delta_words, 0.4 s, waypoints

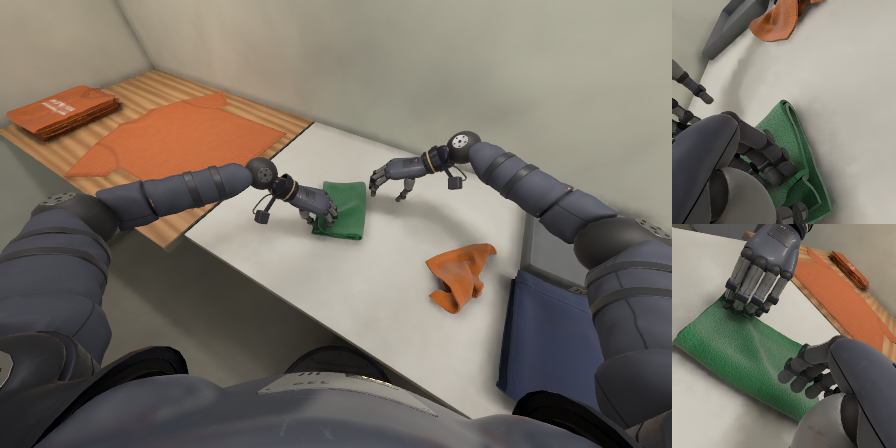R 149 486 454, -23 97 3, -96 -23 15, 61, tips 15 9 124, 21 85 125, 4 85 125, -13 86 122, -27 87 109. L -44 530 381, 13 99 9, -99 11 12, 24, tips 15 -28 125, 21 -66 125, 4 -66 125, -12 -67 121, -28 -67 109. Base. Head 6 54. Camera 563, 0 81 58, 100 0 0

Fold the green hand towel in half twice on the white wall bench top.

R right 0 open 1t500500500i500500500r500500500l500501500 L left 5 up 1 away 1 tipleft 1 open 13t500509500i500491500m500491500r500490500l500490500 B500500500
